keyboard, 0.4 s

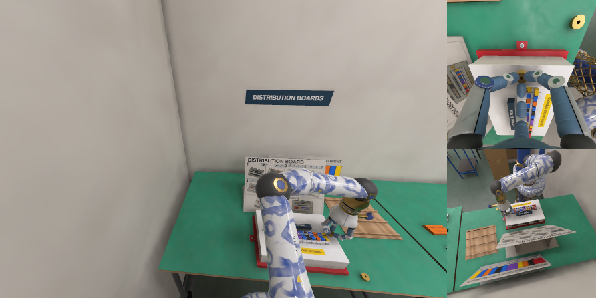R 457 620 363, -1 100 1, -56 0 -83, 13, tips 0 -14 145, 13 7 145, -13 7 145. Base. Camera 721, 0 51 86, 100 0 0

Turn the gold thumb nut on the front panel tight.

> r2 i1 q51 z14 thumb 0 -2 0 index 2 1 0 middle -1 0 0
